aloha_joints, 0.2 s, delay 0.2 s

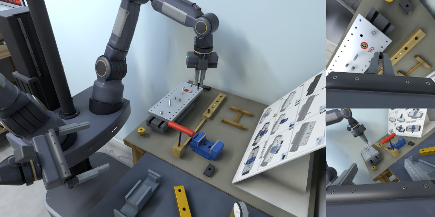R joints 15 9 -20 116 63 85 70, 395 -207 150, 34 93 -17, 83 -38 -40, 110. L joints -4 14 -5 90 -19 76 126, 448 291 106, 0 0 -100, 84 54 0, 8. Torso joints 405. Base. Camera 729 -433 547, -42 68 -60, 84 54 2
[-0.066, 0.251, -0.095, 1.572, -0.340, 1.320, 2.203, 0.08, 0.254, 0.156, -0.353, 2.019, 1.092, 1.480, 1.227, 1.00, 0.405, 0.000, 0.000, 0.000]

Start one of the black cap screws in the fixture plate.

[-0.104, 0.083, -0.141, 1.783, -0.353, 1.278, 2.596, 0.00, 0.253, 0.158, -0.353, 2.018, 1.093, 1.478, 1.228, 1.00, 0.405, 0.000, 0.000, 0.000]
